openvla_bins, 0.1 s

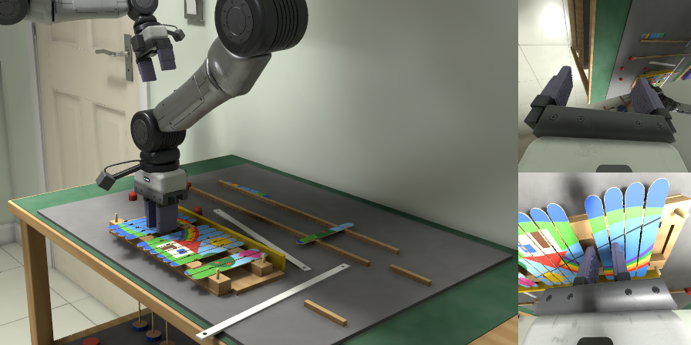R -177 90 1227, -1 96 29, -66 -23 72, 23. L -254 -256 1704, 24 97 -2, 58 -16 -80, 94. Base. Camera 492, 1 -96 -29

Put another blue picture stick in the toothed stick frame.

133 122 127 128 128 128 63 128 128 128 128 128 128 255 128 128 128
